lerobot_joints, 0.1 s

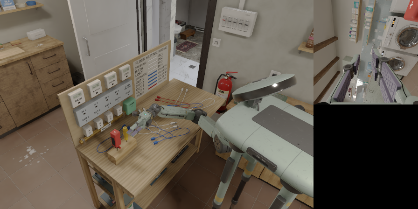R joints 29 71 -71 110 -29 39 17, 563 398 1078, -40 91 15, 11 21 -97, 27. Torso joints 589. Base. Camera -180 825 1919, 62 -49 -62, -62 -79 1
{"j1.pos": 28.8, "j2.pos": 71.3, "j3.pos": -70.7, "j4.pos": 110.2, "j5.pos": -28.5, "j6.pos": 39.5, "j7.pos": 16.6, "grip.pos": 23, "t1.pos": 589.0, "forward.pos": 0.0, "left.pos": 0.0, "turn_left.pos": 0.0}

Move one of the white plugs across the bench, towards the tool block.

{"j1.pos": 34.0, "j2.pos": 71.2, "j3.pos": -73.2, "j4.pos": 113.9, "j5.pos": -23.4, "j6.pos": 24.6, "j7.pos": 27.5, "grip.pos": 23, "t1.pos": 589.5, "forward.pos": 0.0, "left.pos": 0.0, "turn_left.pos": 0.0}
